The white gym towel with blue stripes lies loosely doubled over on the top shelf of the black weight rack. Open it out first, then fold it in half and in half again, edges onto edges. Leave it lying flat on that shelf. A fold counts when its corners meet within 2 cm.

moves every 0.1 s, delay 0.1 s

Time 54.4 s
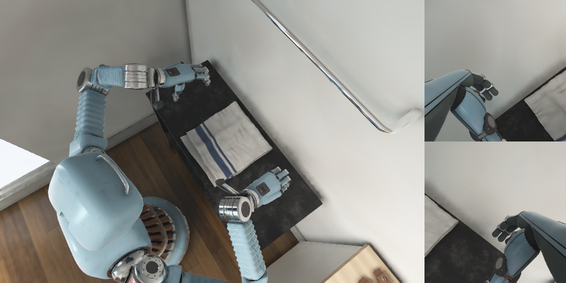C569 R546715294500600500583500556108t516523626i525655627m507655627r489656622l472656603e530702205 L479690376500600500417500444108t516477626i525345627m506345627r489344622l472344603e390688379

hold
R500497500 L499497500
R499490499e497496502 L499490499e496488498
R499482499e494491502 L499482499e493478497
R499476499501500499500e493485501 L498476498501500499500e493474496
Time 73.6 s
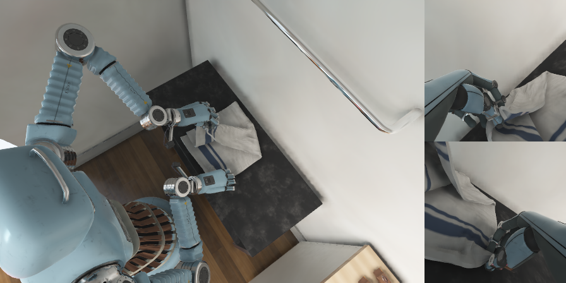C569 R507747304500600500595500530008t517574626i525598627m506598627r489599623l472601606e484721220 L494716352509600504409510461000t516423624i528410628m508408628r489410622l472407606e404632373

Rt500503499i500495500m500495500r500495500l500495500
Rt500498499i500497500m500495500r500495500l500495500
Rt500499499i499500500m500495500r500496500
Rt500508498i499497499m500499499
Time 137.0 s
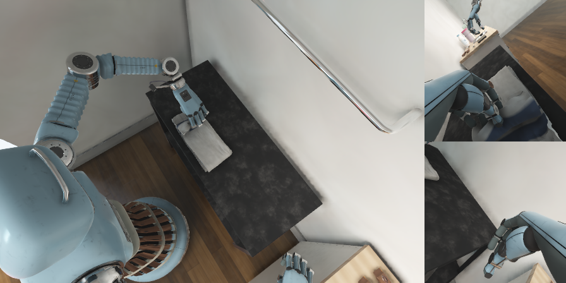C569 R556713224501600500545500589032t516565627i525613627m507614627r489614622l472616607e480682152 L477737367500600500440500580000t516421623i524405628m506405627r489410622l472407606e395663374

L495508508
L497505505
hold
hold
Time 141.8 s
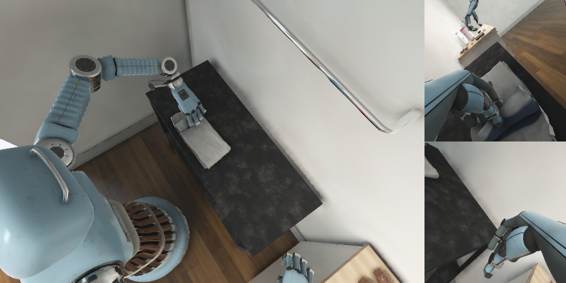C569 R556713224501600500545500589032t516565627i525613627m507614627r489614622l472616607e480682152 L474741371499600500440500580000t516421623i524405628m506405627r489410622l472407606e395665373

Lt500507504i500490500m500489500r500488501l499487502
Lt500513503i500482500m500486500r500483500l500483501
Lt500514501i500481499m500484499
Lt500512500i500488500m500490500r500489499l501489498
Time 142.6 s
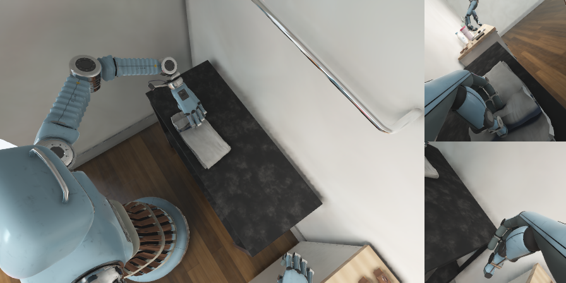C569 R556713224501600500545500589032t516565627i525613627m507614627r489614622l472616607e480682152 L474741371499600500440499580035t516437629i525386627m507386627r489386622l472384606e395665373

hold
hold
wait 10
L497500503
L494500508
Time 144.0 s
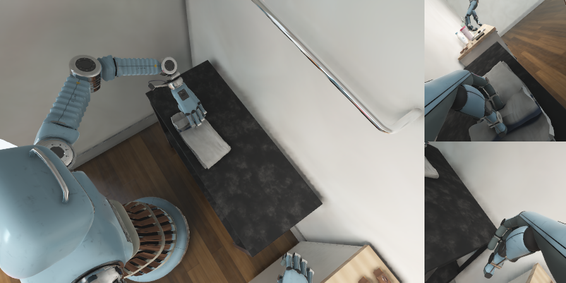C569 R556713224501600500545500589032t516565627i525613627m507614627r489614622l472616607e480682152 L474741371499600500440499580033t516436627i525387627m507386627r489386622l472383606e395665373

L490500515500500499500
L487501519
L484500522
L483498522
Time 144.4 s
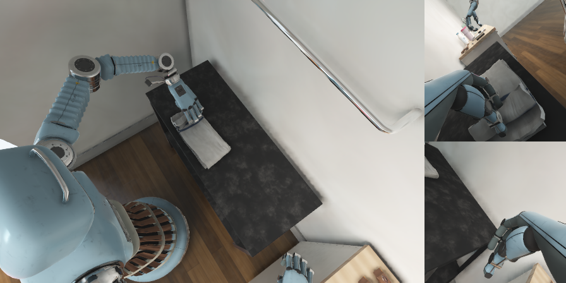C569 R556713224501600500545500589032t516565627i525613627m507614627r489614622l472616607e480682152 L470741376501600500440500580033t516436627i525387627m507386627r489386622l472383606e394666373

L485489518
L487480511
L488475506500498500500
L488474503500495500500
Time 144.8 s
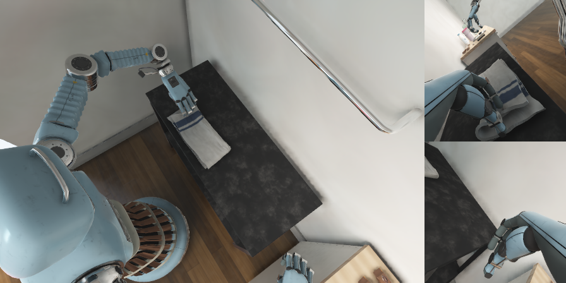C569 R556713224500600500545500589032t516565627i525613627m507614627r489614622l472616607e480682152 L464736384501600500440500580033t516436627i525387627m507386627r489386622l472383606e392664374

L486475503500490500500
L485475503500486500500
L484477503499485500500
L485479502499485500500
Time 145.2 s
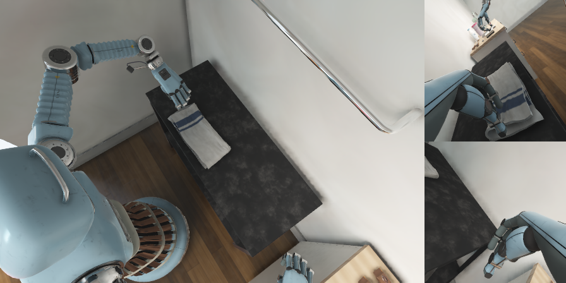C569 R556713224500600500545500589032t516565627i525613627m507614627r489614622l472616607e480682152 L458725385501600501429500571033t516436627i525387627m507386627r489386622l472383606e379654373

L487482502500487500500
L490485502500490500500
L493490501499493500500
L496495501499496500500
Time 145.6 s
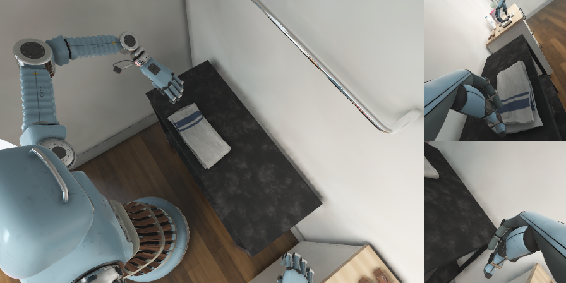C569 R556713224500600500545500589032t516565627i525613627m507614627r489614622l472616607e480682152 L452717386500600501417500555033t516436627i525387627m507386627r489386622l472383606e368644370

L498498500500498500500
L499499500
hold
hold
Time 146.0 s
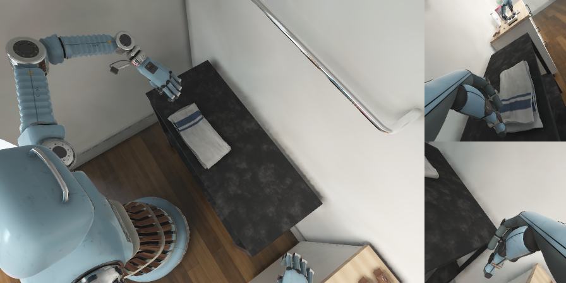C569 R556713224501600500545500589032t516565627i525613627m507614627r489614622l472616607e480682152 L451716386500600500414500552033t516436627i525387627m507386627r489386622l472383606e366642369

L500502499499498499500t500506500i500493500m500493500r500493500l500493500
L500504497498496497500t500516501i500484500m500484500r500484500l500486500
L499508494497492494500
L499512492496489492500r500490500
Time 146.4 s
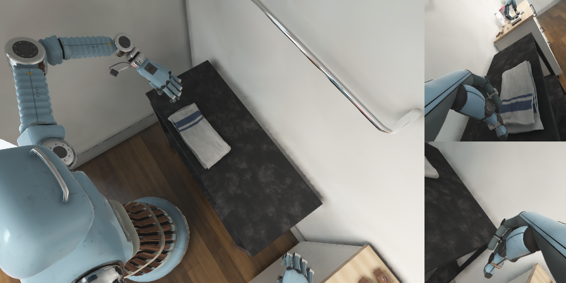C569 R556713224500600500545500589032t516565627i525613627m507614627r489614622l472616607e480682151 L451717385504600498412504548052t516445628i525376628m507376627r489375623l472373607e365642369

L498513490496487492500l500496500
L498514490496487491500i500499500l500497500
L498514490497486490500
L498516489497486490500
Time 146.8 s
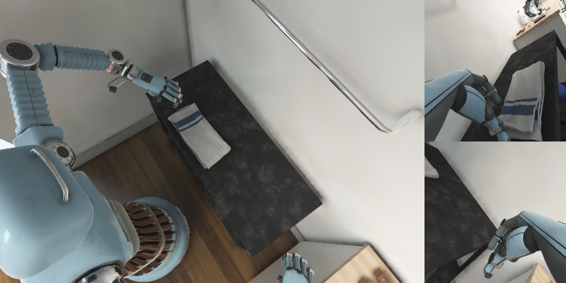C569 R556713224500600500545500589032t516565627i525613627m507614627r489614622l472616607e480682152 L451723381518598495406518529065t516452628i525371627m507371627r489369623l472367606e360641366

L498517489498486490500
L499518490498487490500
L499521491499488492500
L499522493500490493500
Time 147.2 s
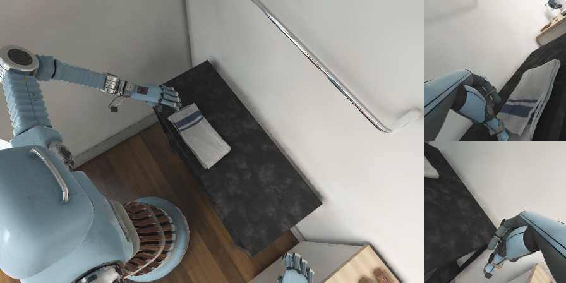C569 R556713224500600500545500589032t516565627i525613627m507614627r489614622l472616607e480682152 L451731377533595497406533509065t516452628i525371628m507371627r489369623l472367606e356646365

L500520496500494496500
L500516499
L500511500
L500506500
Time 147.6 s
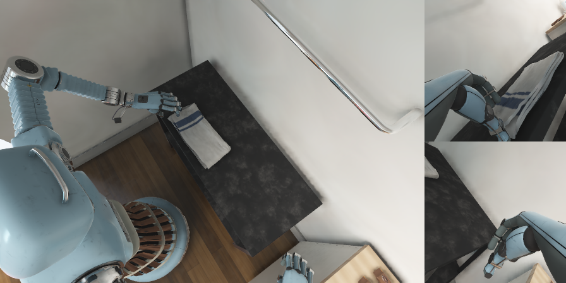C569 R556713224501600500545500589032t516565627i525613627m507614627r489614622l472616607e480682152 L451739375537593499407537501065t516452628i525371628m507371627r489369623l472367606e353656364

hold
L500500500
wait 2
L500501500e504500502
L501502500
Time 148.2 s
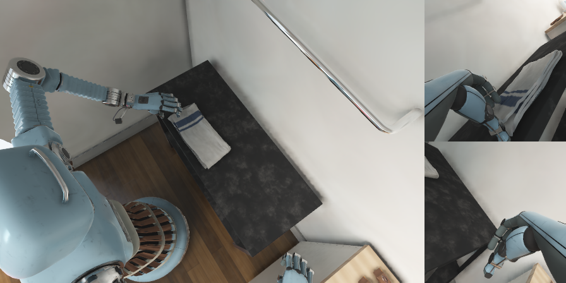C569 R556713224501600500545500589032t516565627i525613627m507614627r489614622l472616607e480682152 L451740375537593499407537502065t516452628i525371628m507371627r489369623l472367606e353657364

L501504500
L501506499
L502506499
L504506500
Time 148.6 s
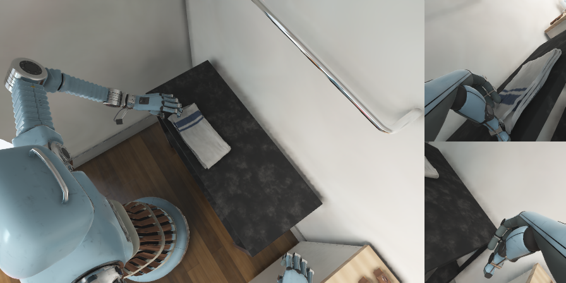C569 R556713224501600500545500589032t516565627i525613627m507614627r489614622l472616607e480682152 L452741375537593499407537501065t516452628i525371628m507371627r489369623l472367606e354658364

L505504500
L507501500
L507500499
L507500500
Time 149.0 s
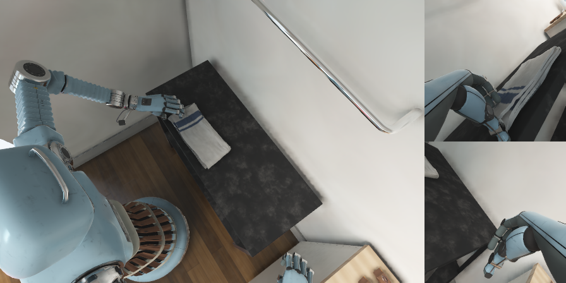C569 R556713224501600500545500589032t516565627i525613627m507614627r489614622l472616607e480682152 L454743375537593499407537502065t516452628i525371628m507371627r489369623l472367606e355661364

L506499500
L505499500
L504500499
hold
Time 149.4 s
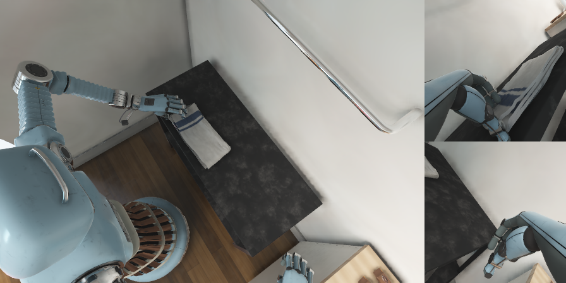C569 R556713224501600500545500589032t516565627i525613627m507614627r489614622l472616607e480682152 L457743375537593499407537502065t516452628i525371628m507371627r489369623l472367606e356662365

hold
L500499500
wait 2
L495500500
L490498500501500500500
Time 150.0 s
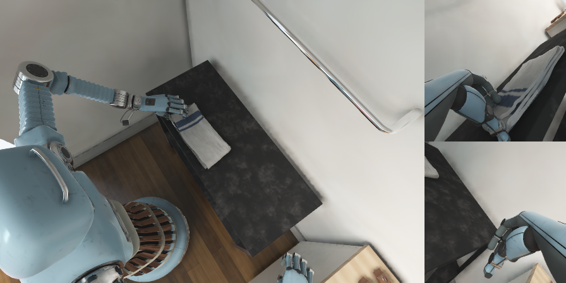C569 R556713224501600500545500589032t516565627i525613627m507614627r489614622l472616607e480682152 L458743375537593499407537502065t516452628i525371628m507371627r489369623l472367606e356663365

L486490500
L485482501
L487476503500501501500
L489473506500502502500
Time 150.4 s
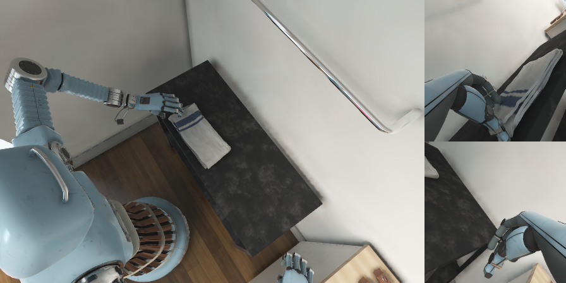C569 R556713224501600500545500589032t516565627i525613627m507614627r489614622l472616607e480682152 L452739375537593500407537502065t516452628i525371628m507371627r489369623l472367606e354656364

L491473511500504504500
L492475516500507506500
L494477519500508507500
L494479519501507508500
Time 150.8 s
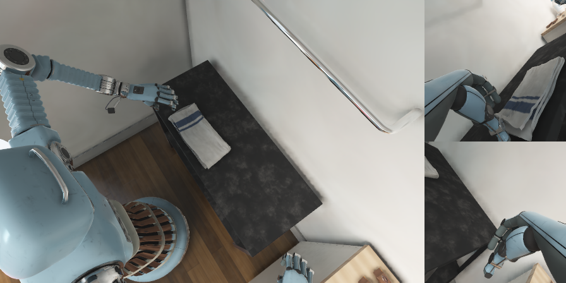C569 R556713224501600500545500589032t516565627i525613627m507614627r489614622l472616607e480682152 L448729379533594499406533506065t516452628i525371628m507371627r489369623l472367606e355642364

L494481516501506507500
L495485513500505505500
L497490509500503503500
L498495505500502502500
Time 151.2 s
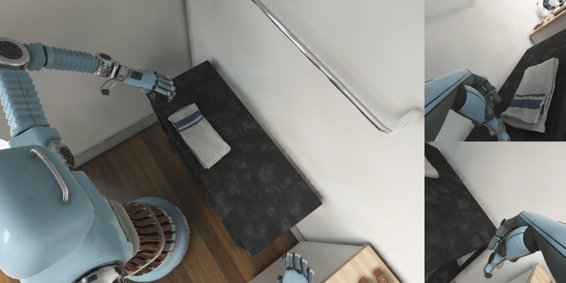C569 R556713224501600500545500589032t516565627i525613627m507614627r489614622l472616607e480682152 L445720387522598497404522517065t516452628i525371628m507371627r489369623l472367606e356636363

L499497502
hold
L500500500
hold
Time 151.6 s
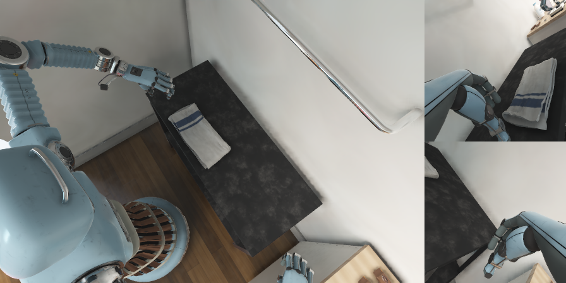C569 R556713224501600500545500589032t516565627i525613627m507614627r489614622l472616607e480682152 L444718388520598496404520519065t516452628i525371628m507371627r489369623l472367606e356635363

hold
hold
hold
hold
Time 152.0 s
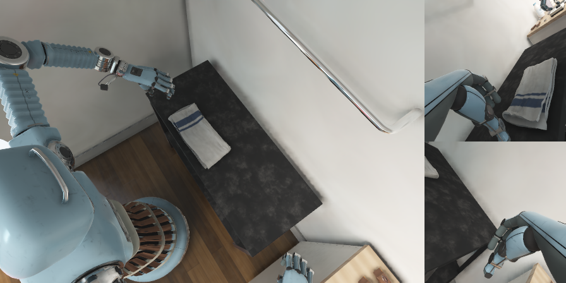C569 R556713224501600500545500589032t516565627i525613627m507614627r489614622l472616607e480682152 L444718388520598496404520519065t516452628i525371628m507371627r489369623l472367606e356635363

hold
hold
hold
hold
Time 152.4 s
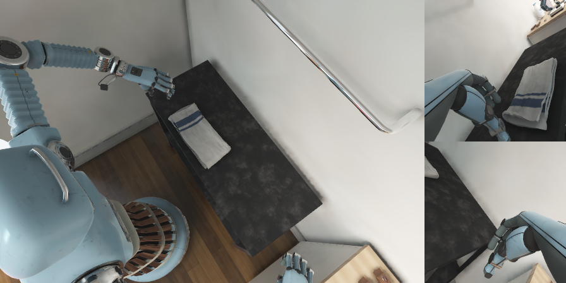C569 R556713224501600500545500589032t516565627i525613627m507614627r489614622l472616607e480682152 L444718388520598496404520519065t516452628i525371628m507371627r489369623l472367606e356635363

done
